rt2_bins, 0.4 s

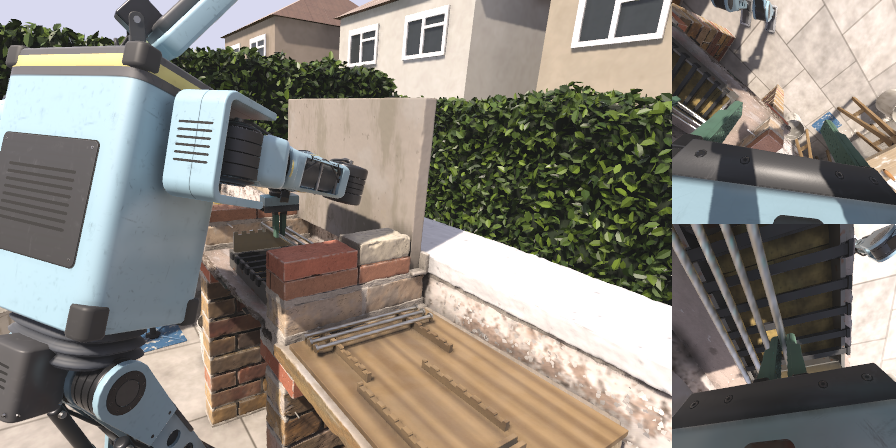R 502 -63 141, 0 0 -100, -82 57 0, 9. L 342 308 400, 0 0 -100, 0 100 0, 110. Base. Camera -538 -707 506, 89 39 -26, 41 -91 5

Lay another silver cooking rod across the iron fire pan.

0 128 128 123 128 128 128 254 128 128 128 128 128 128 0 128 128 128
